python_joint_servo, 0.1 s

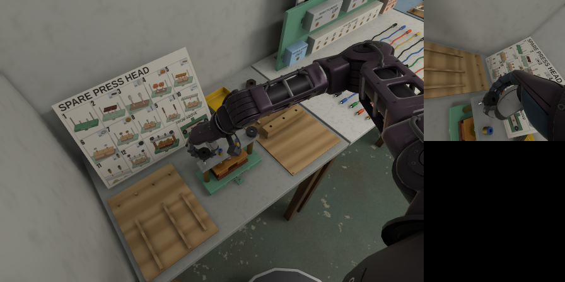R joints 46 71 -64 119 48 -52 40, 456 -245 164, -1 0 -100, 97 26 -1, 28, tips 13 19 104, 20 59 105, 5 60 105, -9 35 48, -18 35 43. Torso joints 760. Base. Camera 245 63 741, 30 -50 -81, -90 -44 -6
arm.servo_j([0.800, 1.242, -1.115, 2.075, 0.830, -0.910, 0.696])
arm.gripper.move(0.028)
arm.move_thumb(0.013, 0.019, 0.104)
arm.move_index(0.020, 0.059, 0.105)
arm.move_middle(0.005, 0.060, 0.105)
arm.move_ring(-0.009, 0.035, 0.048)
arm.move_little(-0.018, 0.035, 0.043)
torso.move(0.760)
base.move(0.000, 0.000, 0.000)

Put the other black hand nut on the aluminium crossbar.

arm.servo_j([0.779, 1.220, -1.126, 2.050, 0.806, -0.884, 0.687])
arm.gripper.move(0.013)
arm.move_thumb(0.013, 0.036, 0.100)
arm.move_index(0.019, 0.052, 0.103)
arm.move_middle(0.005, 0.050, 0.102)
arm.move_ring(-0.009, 0.035, 0.047)
